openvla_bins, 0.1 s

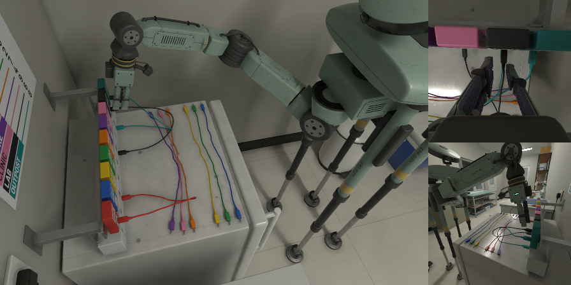R -298 -131 930, -30 65 70, -28 -76 58, 22. Base. Camera 821, 5 -62 -78

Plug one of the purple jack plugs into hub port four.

137 137 117 129 120 118 47 128 128 128
